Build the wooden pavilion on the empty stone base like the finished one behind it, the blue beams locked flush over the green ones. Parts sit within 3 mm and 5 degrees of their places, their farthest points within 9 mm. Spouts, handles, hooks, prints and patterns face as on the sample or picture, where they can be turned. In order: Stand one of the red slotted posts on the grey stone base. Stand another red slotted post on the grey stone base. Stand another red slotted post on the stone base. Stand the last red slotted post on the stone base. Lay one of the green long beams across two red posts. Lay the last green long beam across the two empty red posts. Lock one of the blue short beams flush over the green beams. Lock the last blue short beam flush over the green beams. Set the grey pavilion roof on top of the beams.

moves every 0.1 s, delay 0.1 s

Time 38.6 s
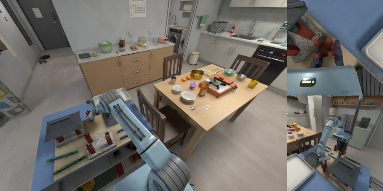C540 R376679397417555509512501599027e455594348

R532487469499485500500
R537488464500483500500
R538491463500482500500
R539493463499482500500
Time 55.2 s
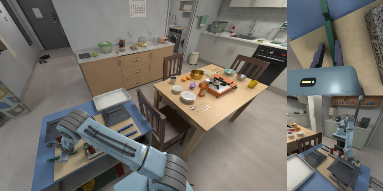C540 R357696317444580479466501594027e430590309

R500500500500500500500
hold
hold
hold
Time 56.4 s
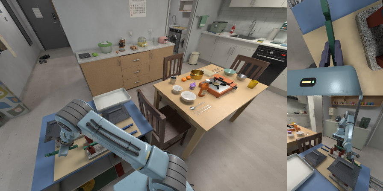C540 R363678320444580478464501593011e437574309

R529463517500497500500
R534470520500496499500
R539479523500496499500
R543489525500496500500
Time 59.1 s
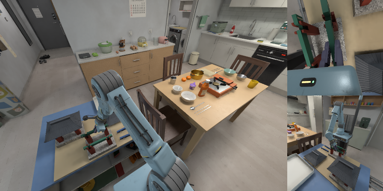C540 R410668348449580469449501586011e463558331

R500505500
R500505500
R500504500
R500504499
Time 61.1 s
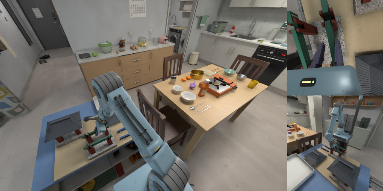C540 R410670349448580469449501586027e462560333

R523483512498499503500
R533484517497499504500
R538490519497499505500
R540502521497498505500
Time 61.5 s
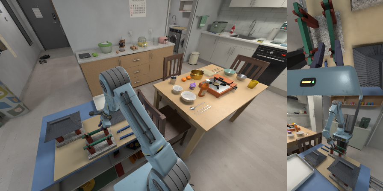C540 R419663355446577466448501585027e471556336

R539514520497498504500
R537524519497499504500
R534529517498499503500
R533531517498499502500
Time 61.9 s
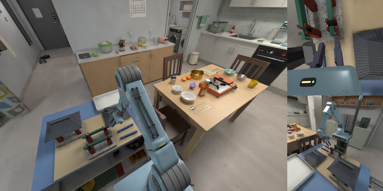C540 R436668364441571462446501584027e482561348

R531531515499500502500
R527528512499500502500
R520522509
R514516506
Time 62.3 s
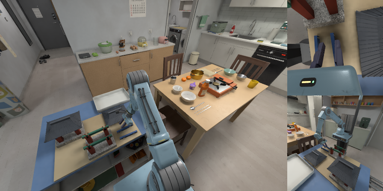C540 R450681371439568460445500584027e490572360

R509510504
R504505502
hold
hold
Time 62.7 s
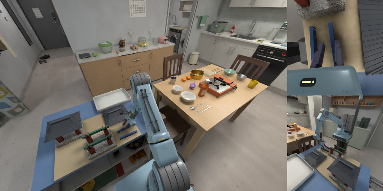C540 R454686373439568460445500584027e492577363

hold
hold
R500505499
R501511499
R501516499
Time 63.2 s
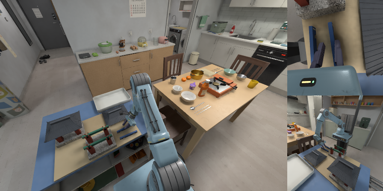C540 R454688373439568460446500584027e492577363

R502519498500501499500
R501516498
R501511499
R501506500
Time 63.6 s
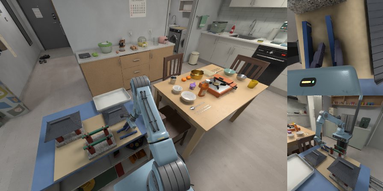C540 R454695372439569460446501584027e492583366

R500502500
hold
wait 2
R500500500500500500473
hold
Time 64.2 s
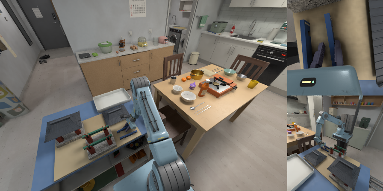C540 R455696372439569460446501584027e492584366

hold
hold
hold
hold
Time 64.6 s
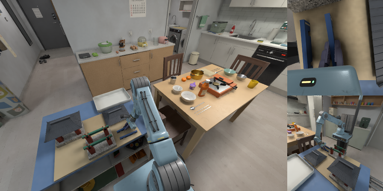C540 R455696372439569460446501584012e492584366

R499498500500501500500
R498494499500504500500
R496489498500508500500
R495484498500511500500
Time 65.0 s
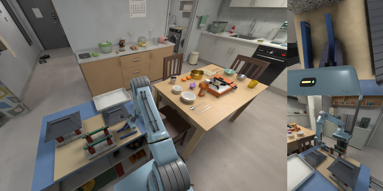C540 R454695372438569462449501586011e492583366

R493481498500514500500
R492478497500517500500
R491477496500518500500
R490477496500518500500
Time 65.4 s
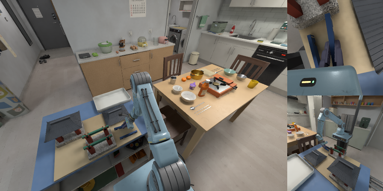C540 R451687371431569476468501595011e493574361

R491478496500518500500
R491479495500519500500
R491480494501518500500
R491480494501518500500
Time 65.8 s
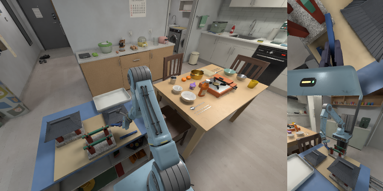C540 R447677369428569496496501600011e491563354

R491481493500518500500
R490482492500519501500
R489484492500519500500
R490485491500519500500
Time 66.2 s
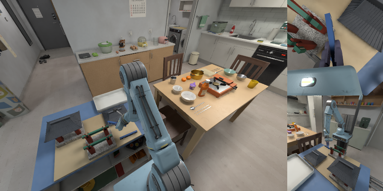C540 R443668366429569516523501597011e485554343

R490486489500518500500
R490488489500518500500
R489489488500519500500
R489490487501519500500
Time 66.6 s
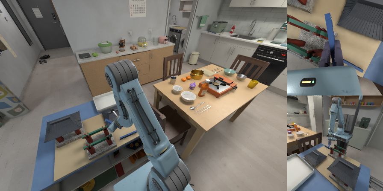C540 R439662361437569535550502587011e476547330

R491493488501516500500
R493497491500512500500
R495500494499509499500e479501473
R495500494500508499500e470504461
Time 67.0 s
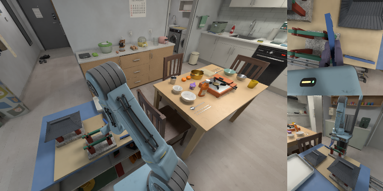C540 R435659356447569549569501573011e468544317

R495499493501508500500e466507454
R496501494500509500500e464512451
R495503493500509500500e465517449
R494504492501509500500e467521448
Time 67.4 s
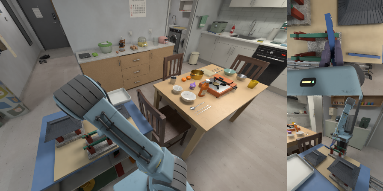C540 R433660353454570555577502563011e454548298

R494505493501509500500e471523451
R494508493500508500500e475526457
R495509495500505500500e481523469
R498507497e488515484
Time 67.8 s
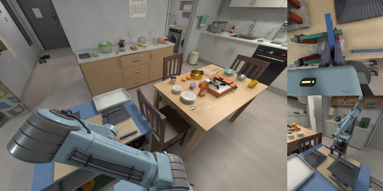C540 R431662350461570560585502553011e441558278

R501504500
hold
hold
hold
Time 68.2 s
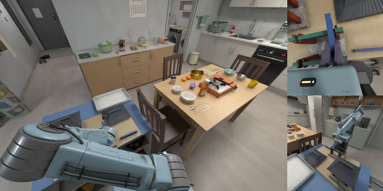C540 R430665349462570561586502551011e438562274

R500500500500501500500
hold
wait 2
R500501500
R500504500500500499500e495507495
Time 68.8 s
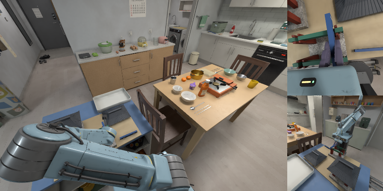C540 R430665349463570561586502550011e438562274

R500505500e493511492
R499505499e493511493
R500505500e494510495
R500505500e494511495
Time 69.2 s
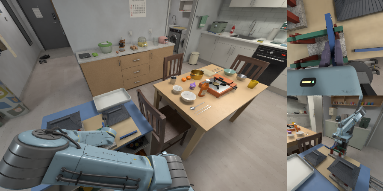C540 R430667349463570561586501550011e436566271

R500505500e494511495
R500505500e494510495
R499507500500500500500e494511496
R499507500e494512495
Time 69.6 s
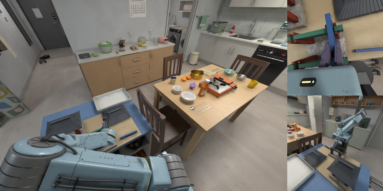C540 R430668349463570562586501550011e433570269

R499506500e495511495
R499508500e494513495
R499508500e494513495
R499510500e494513497
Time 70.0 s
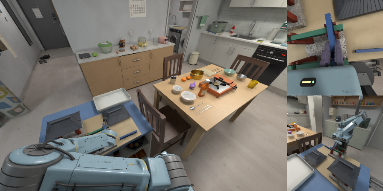C540 R430670349463569562586502550011e431575266

R499512500e494513498
R499513500e494514498
Re495511497
R499504500500500499500
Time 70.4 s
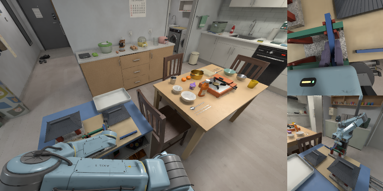C540 R430672349463569562586502550012e429579264

R499503500e498507495
R499501500e498507493
R499500500e499505495
hold
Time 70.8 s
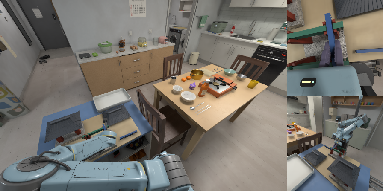C540 R430672349463569562587501550011e428582262

hold
R500500500500500500516
hold
hold
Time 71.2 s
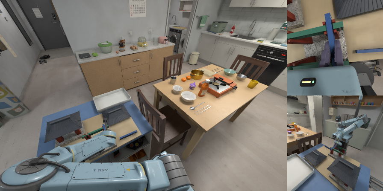C540 R430672349463569562586501550014e428582261

hold
hold
R501498501500499500500
R504494503500497500500
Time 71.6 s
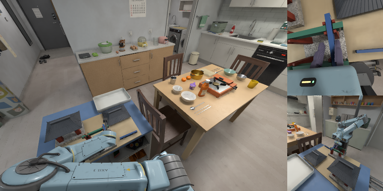C540 R430672349463569562586501550027e428582261

R504492504500494500500
R502492504500491500500
R502492504500488500500
R503491505499484500500
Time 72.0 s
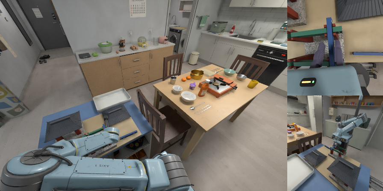C540 R431669351457569558580501559027e429579265

R503491506499482500500
R504493506500482500500
R506496506500482500500
R509498506500482500500
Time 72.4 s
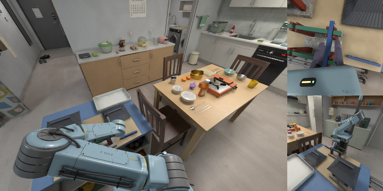C540 R433665353443569544562501579027e430575278

R511501505500482500500
R513504505500482500500
R517508505499482500500
R521513505499481500500
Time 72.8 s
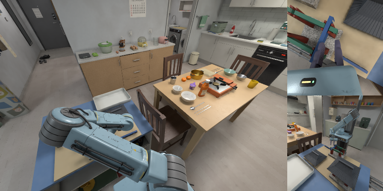C540 R438666356433569527538501592027e434573296

R524519505500481501500
R528524505500482501500
R528524504500482500500e520519552
R525522502500482499500
